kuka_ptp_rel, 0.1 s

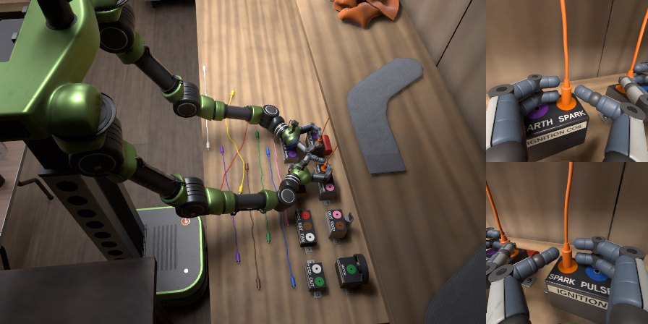R joints -8 23 49 102 -52 -24, 764 -12 87, 95 31 0, 31 -95 6, 20, tips 0 -19 129, 12 18 131, -12 18 130. L joints 2 22 52 96 -60 -21, 763 99 85, 95 -31 -1, -31 -95 -9, 20, tips 0 19 129, 12 -18 130, -12 -17 130. Torso joints 664. Base. Camera 375 -796 1284, 5 57 -82, 100 -9 0

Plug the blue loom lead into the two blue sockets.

R: PTP_REL {A1 0.08, A2 -0.97, A3 1.95, A4 -0.81, A5 0.11, A6 1.26}
R: GRIP(20.0)
L: PTP_REL {A1 0.13, A2 -0.86, A3 1.76, A4 -0.57, A5 -0.04, A6 1.06}
L: GRIP(19.3)
